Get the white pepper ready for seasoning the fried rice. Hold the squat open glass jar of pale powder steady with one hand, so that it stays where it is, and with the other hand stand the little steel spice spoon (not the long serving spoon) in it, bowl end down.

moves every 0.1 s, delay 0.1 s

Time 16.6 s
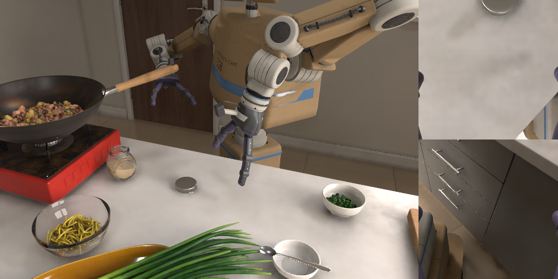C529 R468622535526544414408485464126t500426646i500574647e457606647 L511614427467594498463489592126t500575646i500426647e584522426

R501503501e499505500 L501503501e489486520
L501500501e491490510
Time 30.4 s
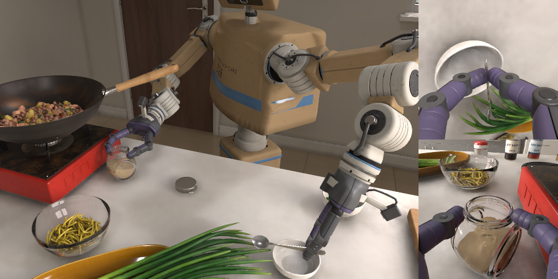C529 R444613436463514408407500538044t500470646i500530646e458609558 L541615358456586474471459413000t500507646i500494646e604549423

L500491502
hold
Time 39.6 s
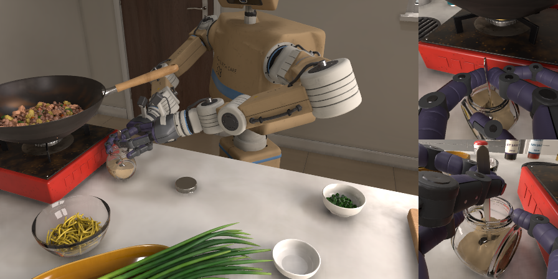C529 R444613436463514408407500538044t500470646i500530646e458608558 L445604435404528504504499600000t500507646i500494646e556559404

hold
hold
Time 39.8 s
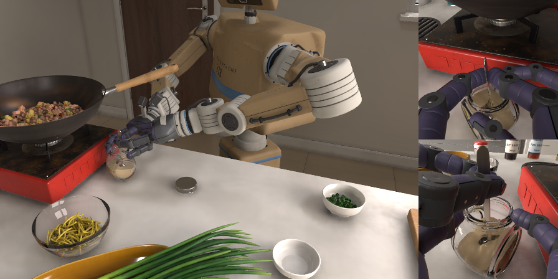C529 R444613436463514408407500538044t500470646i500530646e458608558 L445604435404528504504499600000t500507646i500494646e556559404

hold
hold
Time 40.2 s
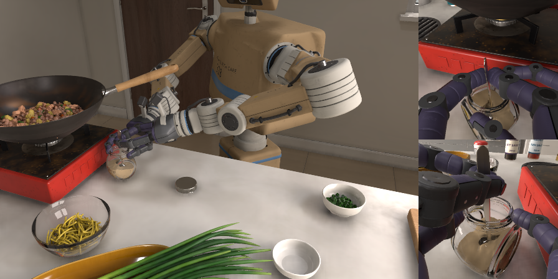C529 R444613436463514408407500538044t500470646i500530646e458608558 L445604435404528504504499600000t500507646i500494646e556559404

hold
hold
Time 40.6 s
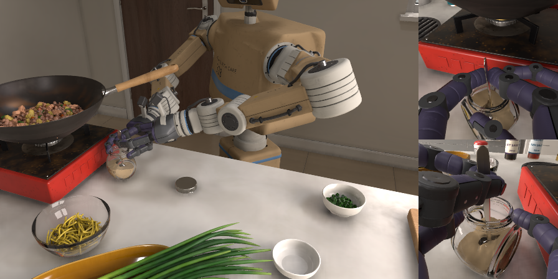C529 R444613436463514408407500538044t500470646i500530646e458608558 L445604435404528504504499600000t500507646i500494646e556559404

hold
hold
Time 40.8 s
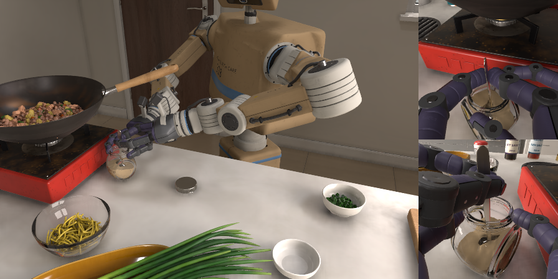C529 R444613436463514408407500538044t500470646i500530646e458608558 L445604435404528504504499600000t500507646i500494646e556559404

hold
hold
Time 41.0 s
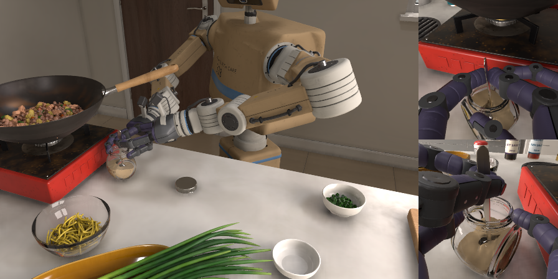C529 R444613436463514408407500538044t500470646i500530646e458608558 L445604435404528504504499600000t500507646i500494646e556559404

hold
hold
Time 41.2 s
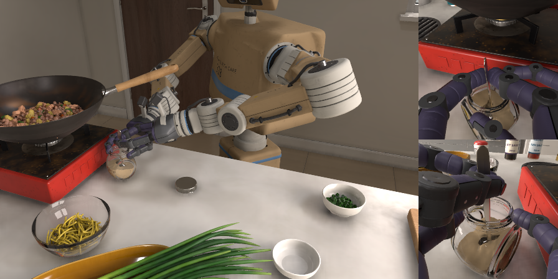C529 R444613436463514408407500538044t500470646i500530646e458608558 L445604435404528504504499600000t500507646i500494646e556559404

hold
hold
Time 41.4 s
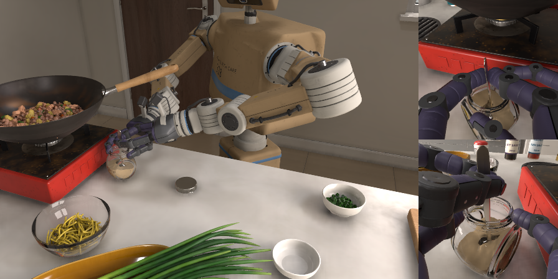C529 R444613436463514408407500538044t500470646i500530646e458608558 L445604435404528504504499600000t500507646i500494646e556559404

hold
hold
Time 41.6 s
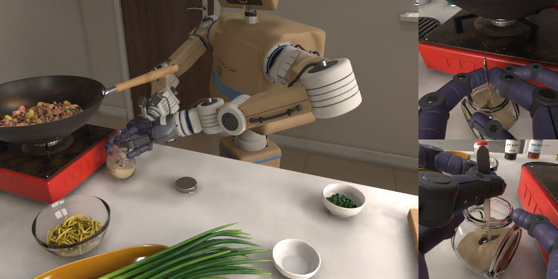C529 R444613436463514408407500538044t500470646i500530646e458608558 L445604435404528504504499600000t500507646i500494646e556559404

hold
hold
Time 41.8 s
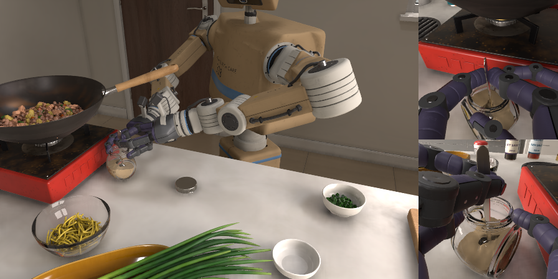C529 R444613436463514408407500538044t500470646i500530646e458608558 L445604435404528504504499600000t500507646i500494646e556559404

hold
hold
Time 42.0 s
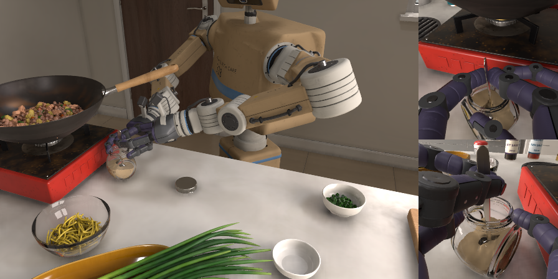C529 R444613436463514408407500538044t500470646i500530646e458608558 L445604435404528504504499600000t500507646i500494646e556559404

hold
hold
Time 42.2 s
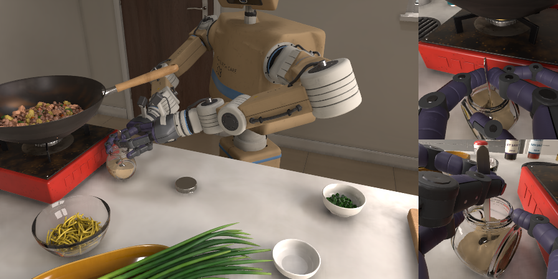C529 R444613436463514408407500538044t500470646i500530646e458608558 L445604435404528504504499600000t500507646i500494646e556559404

hold
hold
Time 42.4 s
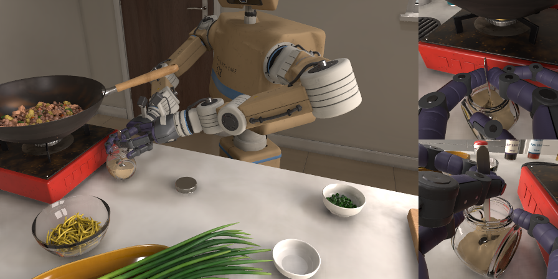C529 R444613436463514408407500538044t500470646i500530646e458608558 L445604435404528504504499600000t500507646i500494646e556559404

hold
hold
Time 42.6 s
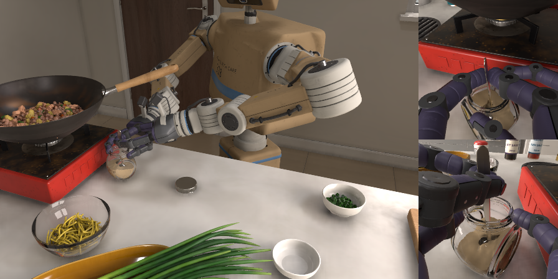C529 R444613436463514408407500538044t500470646i500530646e458608558 L445604435404528504504499600000t500507646i500494646e556559404

hold
hold
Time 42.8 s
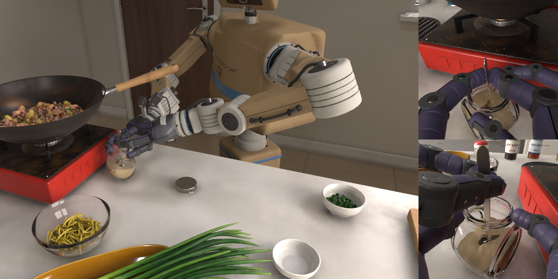C529 R444613436463514408407500538044t500470646i500530646e458608558 L445604435404528504504499600000t500507646i500494646e556559404

hold
hold
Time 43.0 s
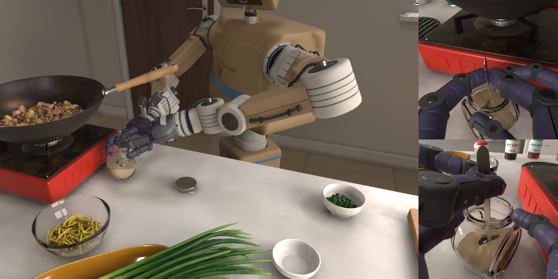C529 R444613436463514408407500538044t500470646i500530646e458608558 L445604435404528504504499600000t500507646i500494646e556559404

hold
hold
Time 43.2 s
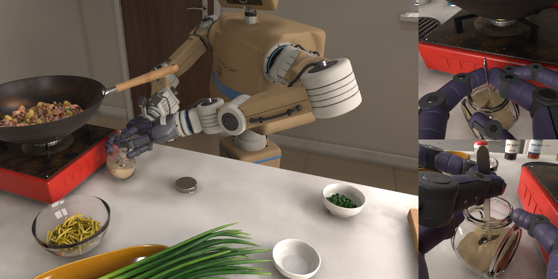C529 R444613436463514408407500538044t500470646i500530646e458608558 L445604435404528504504499600000t500507646i500494646e556559404

hold
hold
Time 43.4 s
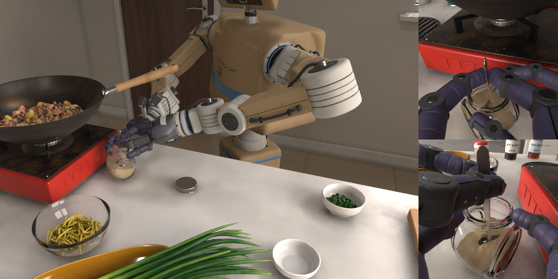C529 R444613436463514408407500538044t500470646i500530646e458608558 L445604435404528504504499600000t500507646i500494646e556559404

hold
hold
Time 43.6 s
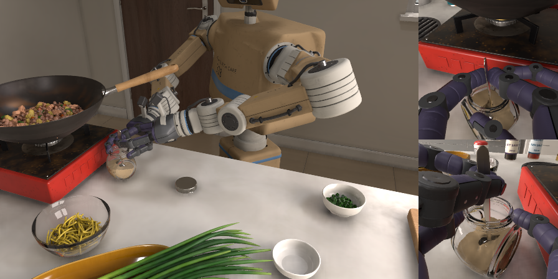C529 R444613436463514408407500538044t500470646i500530646e458608558 L445604435404528504504499600000t500507646i500494646e556559404

hold
Li500514493
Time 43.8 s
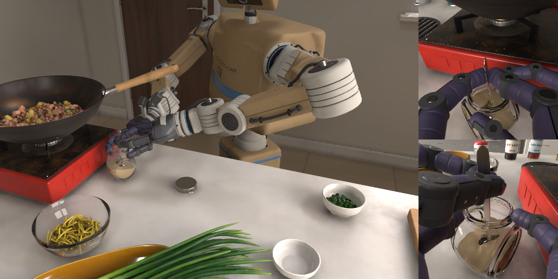C529 R444613436463514408407500538044t500470646i500530646e458608558 L445604435404528504504499600000t500507646i500494646e556559404

Lt500495498i500507497
Lt500501500i500499500
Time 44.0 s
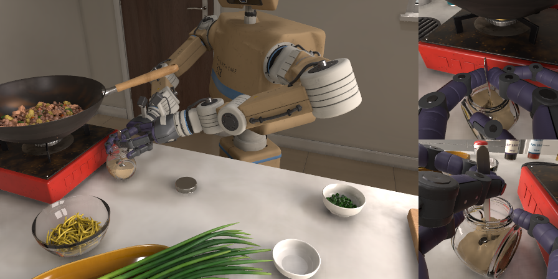C529 R444613436463514408407500538044t500470646i500530646e458608558 L445604435404528504504499600000t500507646i500494646e556559404

Lt500502500i500498500
Lt500504500i500496500
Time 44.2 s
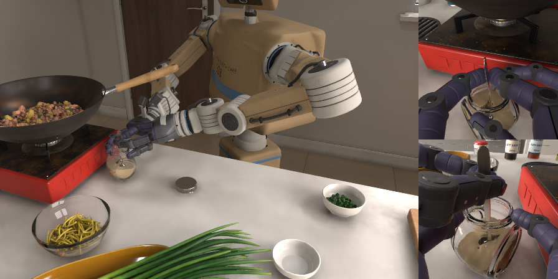C529 R444613436463514408407500538044t500470646i500530646e458608558 L445604435404528504504499600000t500508646i500492647e556559404

Lt500510500i500490500
Lt500510500i500490500
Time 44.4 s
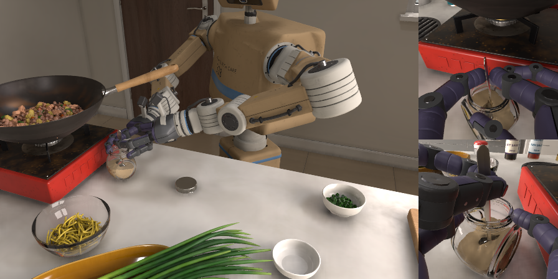C529 R444613436463514408407500538044t500470646i500530646e458608558 L445604435404528504504499600003t500510646i500491646e556559404

Lt500506500i500493500
Lt500502500
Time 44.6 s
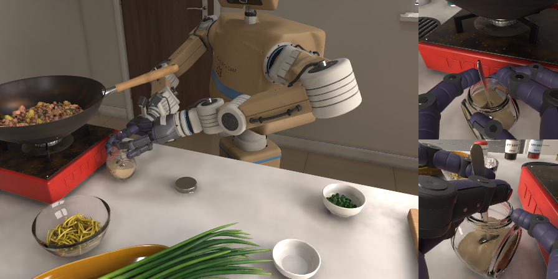C529 R444613436463514408407500538044t500470646i500530646e458608558 L445604435404528504504499600017t500518646i500484646e556559404

hold
Lt500502500i500498500
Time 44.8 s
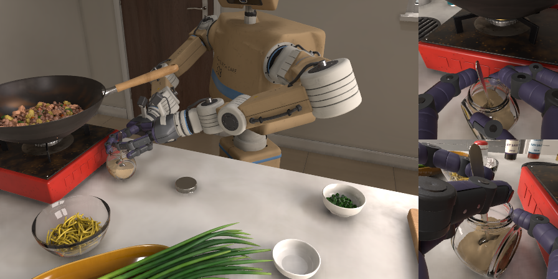C529 R444613436463514408407500538044t500470646i500530646e458608558 L445604435404528504504499600019t500518646i500482646e556559404

L504495501t500513500i500487500
L510489501t500515500i500485500
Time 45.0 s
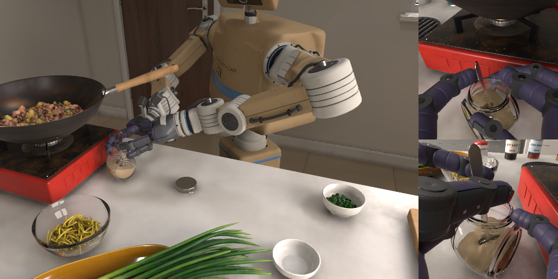C529 R444613436463514408407500538044t500470646i500530646e458608558 L445604435404529504504499600022t500520646i500481646e556559404

L518483500499500501500
L524476498e536512500
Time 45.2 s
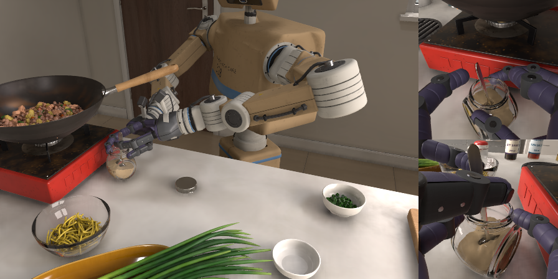C529 R444613436463514408407500538044t500470646i500530646e458608558 L448602435404528504504499600043t500531646i500471647e559559404

Rt500505499i500493499 L526471494e542520501
Rt500499500i500501500 L527468487e542527503
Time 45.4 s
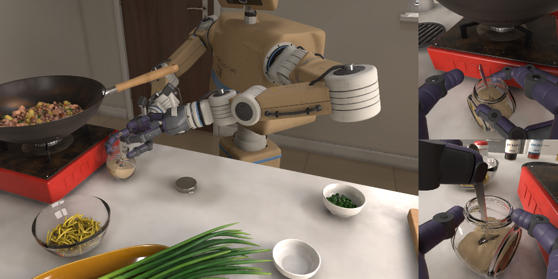C529 R444613436463514408407500538044t500470646i500530646e458608558 L453596434404527504504500600049t500533646i500467646e566561404

Rt500498500i500502500 L524471484e534525505
Rt500496500i500504500 L520475485
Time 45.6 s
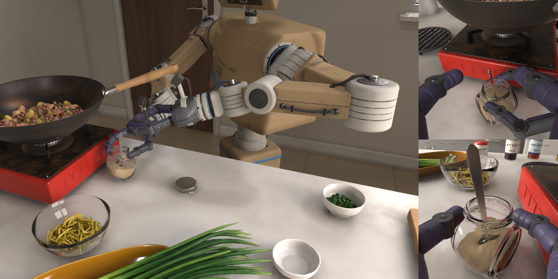C529 R444613436463514408407500538046t500468646i500531646e458608558 L459590431404527504504500600050t500534646i500467646e576567404

Rt500488500i500511500 L512483491
R500498501t500485500i500515500 L505491496
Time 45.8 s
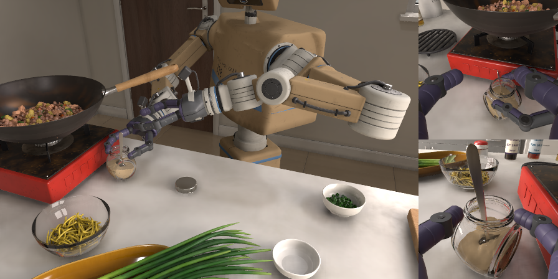C529 R444613436463514408407500538051t500466646i500533646e458608558 L462586428404527504504500600050t500534646i500467646e581571405

R502498505t500490500i500510500
R505496511
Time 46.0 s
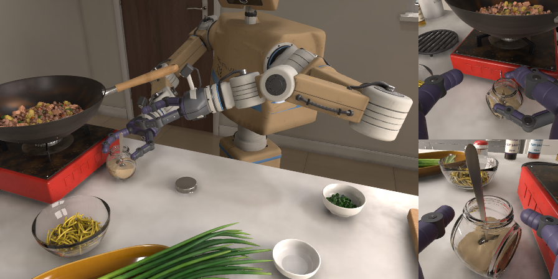C529 R444613436463514408407500538071t500456646i500543647e458608558 L463585427404528504504500600050t500534646i500467646e582572406

R508495519
R510493526
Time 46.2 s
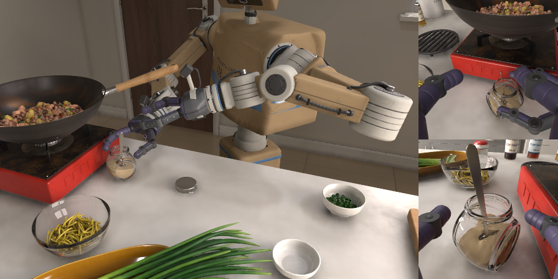C529 R446613439463514408407500538074t500454646i500545646e457609559 L463585427404528504504500600050t500534646i500467646e582572406

R512493530
R514492533e488504521
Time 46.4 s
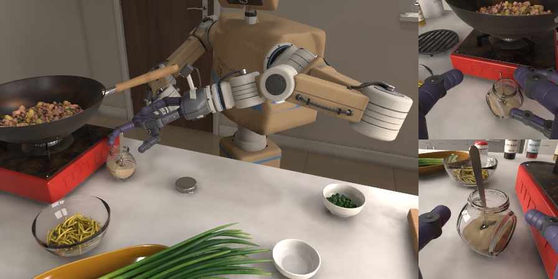C529 R448611444463514408407500538074t500454646i500545646e455610563 L463585427404528504504500600050t500534646i500467646e582572406

R514492535e487502521
R514491535e488502520
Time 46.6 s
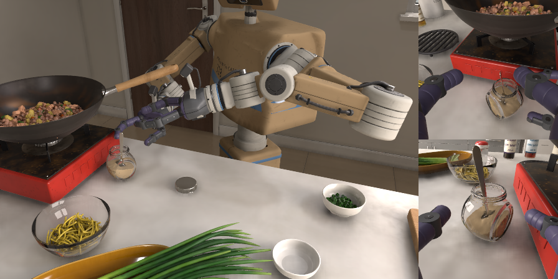C529 R451610451463514408407500538074t500454646i500545646e452612567 L463585427404528504504500600050t500534646i500467646e582572406

R513493532e492502516
R511493526e494501512
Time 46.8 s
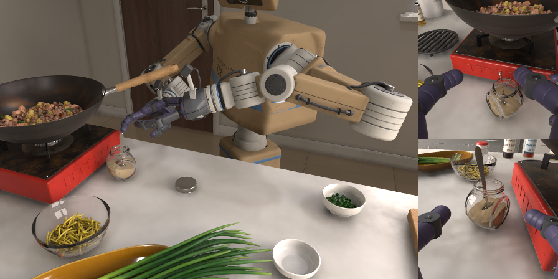C529 R453609458463514408407500538074t500454646i500545646e450612572 L463585427404528504504500600050t500534646i500467646e582572406

R507496517e496500507
R504498508
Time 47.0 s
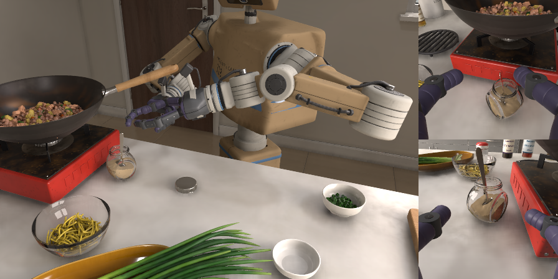C529 R455608463463514408407500537074t500454646i500545646e448612575 L463585427404528504504500600050t500534646i500467646e582572406

hold
hold
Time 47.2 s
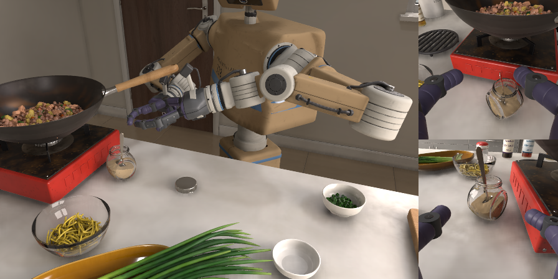C529 R456608464463514408407500538074t500454646i500545646e448612576 L463585427404528504504500600050t500534646i500467646e582572406

hold
hold
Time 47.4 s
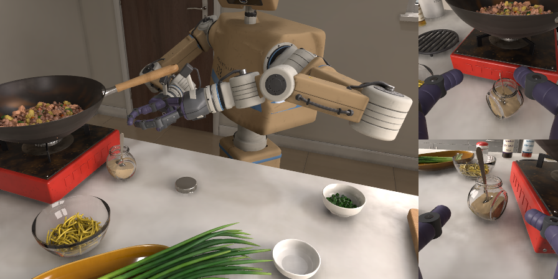C529 R456608464463514408407500538074t500454646i500545646e448612576 L463585427404528504504500600050t500534646i500467646e582572406

hold
hold
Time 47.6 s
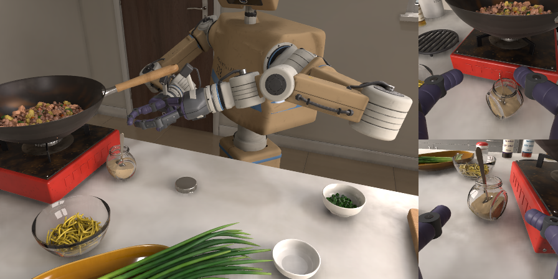C529 R456608464463514408407500538074t500454646i500545646e448612576 L463585427404528504504500600050t500534646i500467646e582572406

hold
hold
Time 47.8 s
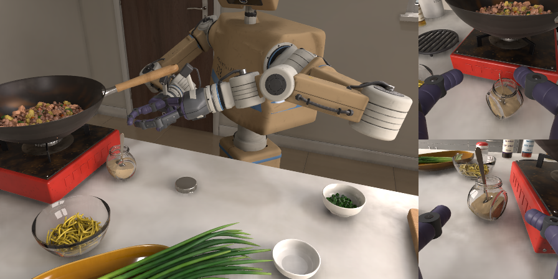C529 R456608464463514408407500538074t500454646i500545646e448612576 L463585427404528504504500600050t500534646i500467646e582572406

hold
hold
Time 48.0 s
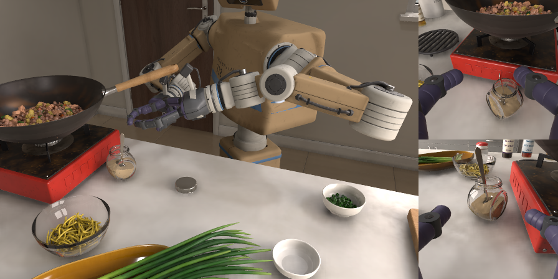C529 R456608464463514408407500538074t500454646i500545646e448612576 L463585427404528504504500600050t500534646i500467646e582572406

hold
hold
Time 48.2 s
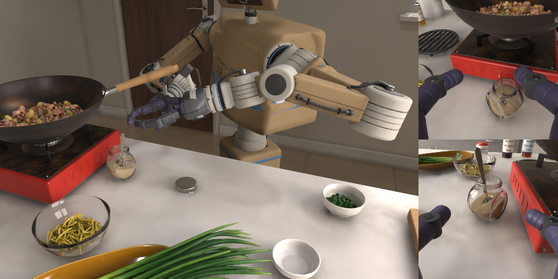C529 R456608464463514408407500538074t500454646i500545646e448612576 L463585427404528504504500600050t500534646i500467646e582572406

hold
hold
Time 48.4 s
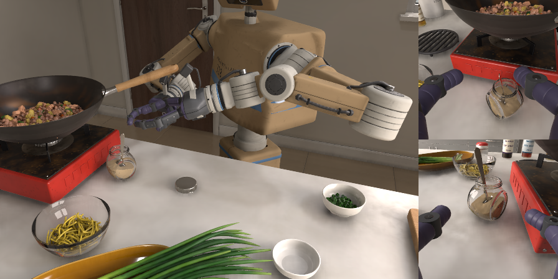C529 R456608464463514408407500538074t500454646i500545646e448612576 L463585427404528504504500600050t500534646i500467646e582572406

hold
hold
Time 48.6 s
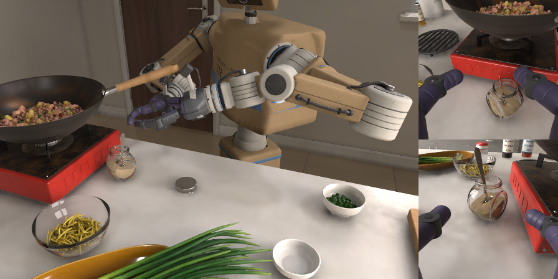C529 R456608464463514408407500538074t500454646i500545646e448612576 L463585427404528504504500600050t500534646i500467646e582572406

hold
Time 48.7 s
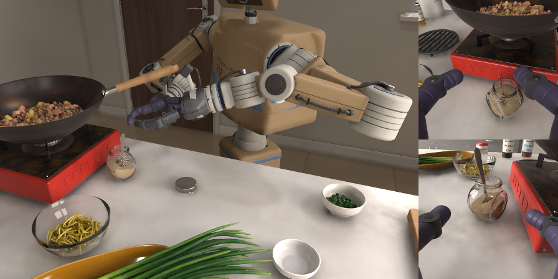C529 R456608464463514408407500538074t500454646i500545646e448612576 L463585427404528504504500600050t500534646i500467646e582572406

hold
hold
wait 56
done
